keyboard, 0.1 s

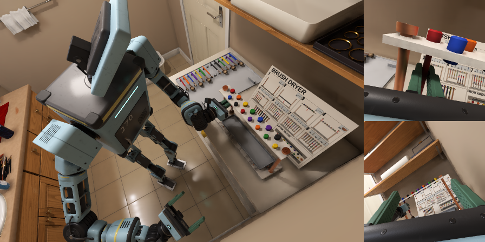R -104 684 74, 77 -45 45, 61 31 -73, 99. L 118 709 563, 85 0 53, 53 -1 -85, 11. Base. Camera 906, -17 82 54, 98 20 0

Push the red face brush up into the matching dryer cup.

L> r5 x11
